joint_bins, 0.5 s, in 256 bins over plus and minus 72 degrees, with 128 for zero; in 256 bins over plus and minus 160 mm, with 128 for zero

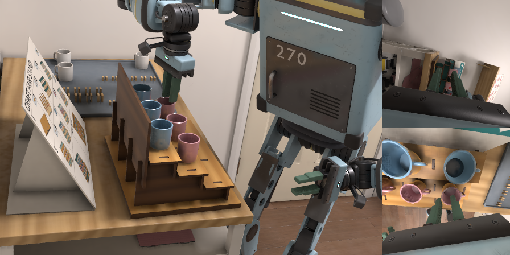R joints 101 55 -83 127 87 -95 86, 381 -236 183, -1 -4 -100, -25 -97 4, 22. L joints 59 49 -122 124 -80 -80 25, 309 138 58, 90 -43 1, -1 0 100, 24. Torso joints 463. Base. Camera 1331 519 724, -72 -51 -46, -62 77 12

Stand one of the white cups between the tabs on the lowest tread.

123 162 132 133 126 132 80 50 128 128 128 128 128 128 128 56 128 128 128 128
